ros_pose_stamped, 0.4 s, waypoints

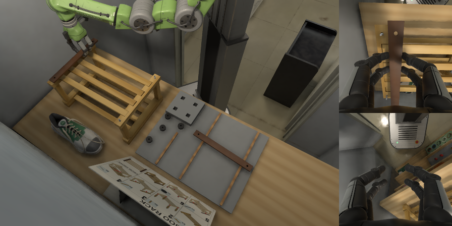R 222 -157 145, 0 0 -100, 0 100 0, 42, tips 18 -29 147, 18 29 147, -18 29 147, -18 -28 147. L 577 -31 227, 0 0 -100, -61 79 0, 22, tips 18 19 146, 18 -19 145, -18 -19 146, -18 19 146. Base. Camera 436 849 1024, -13 -48 -87, -94 33 -4
right_pose: {position: {x: 0.2221, y: -0.1566, z: 0.1447}, orientation: {x: 0.000, y: 1.000, z: 0.001, w: 0.001}}
right_gripper: {position: 0.0419}
right_thumb: {thumb_x: 0.0184, thumb_y: -0.0291, thumb_z: 0.1470}
right_index: {index_x: 0.0184, index_y: 0.0288, index_z: 0.1466}
right_middle: {middle_x: -0.0184, middle_y: 0.0288, middle_z: 0.1468}
right_ring: {ring_x: -0.0184, ring_y: -0.0285, ring_z: 0.1467}
left_pose: {position: {x: 0.5766, y: -0.0308, z: 0.2274}, orientation: {x: -0.322, y: 0.947, z: 0.001, w: 0.003}}
left_gripper: {position: 0.0219}
left_thumb: {thumb_x: 0.0184, thumb_y: 0.0186, thumb_z: 0.1457}
left_index: {index_x: 0.0184, index_y: -0.0193, index_z: 0.1455}
left_middle: {middle_x: -0.0184, middle_y: -0.0188, middle_z: 0.1456}
left_ring: {ring_x: -0.0184, ring_y: 0.0191, ring_z: 0.1458}
base: {forward: 0.0000, left: 0.0000, turn_left: 0.000}

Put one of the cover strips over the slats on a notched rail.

right_pose: {position: {x: 0.2216, y: -0.1562, z: 0.1449}, orientation: {x: 0.000, y: 1.000, z: 0.000, w: 0.001}}
right_index: {index_x: 0.0184, index_y: 0.0296, index_z: 0.1466}
right_middle: {middle_x: -0.0184, middle_y: 0.0286, middle_z: 0.1469}
right_ring: {ring_x: -0.0184, ring_y: -0.0281, ring_z: 0.1468}
left_pose: {position: {x: 0.5906, y: -0.0447, z: 0.2203}, orientation: {x: -0.321, y: 0.947, z: 0.001, w: 0.001}}
left_gripper: {position: 0.0072}
left_thumb: {thumb_x: 0.0184, thumb_y: 0.0012, thumb_z: 0.1384}
left_index: {index_x: 0.0184, index_y: 0.0071, index_z: 0.1338}
left_middle: {middle_x: -0.0184, middle_y: 0.0075, middle_z: 0.1339}
left_ring: {ring_x: -0.0184, ring_y: -0.0082, ring_z: 0.1337}
base: {forward: 0.0000, left: 0.0001, turn_left: -0.001}
